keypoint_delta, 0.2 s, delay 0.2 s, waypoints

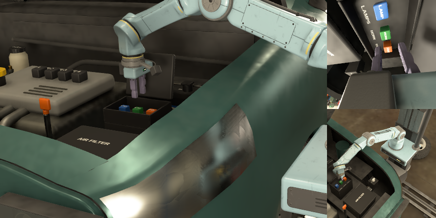R -115 508 1571, 0 100 -1, 49 1 87, 35. Base. Camera 724, -2 34 94, 100 6 0

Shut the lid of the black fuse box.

R523406502501501498505500506 B500500500
